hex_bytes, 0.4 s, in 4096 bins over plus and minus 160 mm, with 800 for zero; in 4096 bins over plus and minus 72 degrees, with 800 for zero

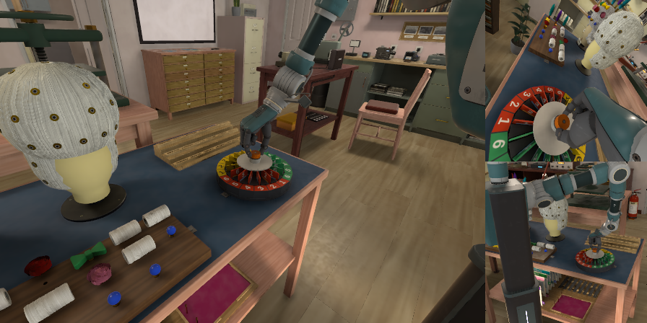R 46 319 611, -1 100 0, -90 -1 -43, 15, tips 15 23 124, 15 61 125, 6 44 74, -10 40 65, -22 39 59. Base. Camera 414, 2 50 87, 100 -4 0

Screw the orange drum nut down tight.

7EC8038008097F78F6FFF80E86D7E081678B7CE8018037D48017FE7DE8078077E0800800800
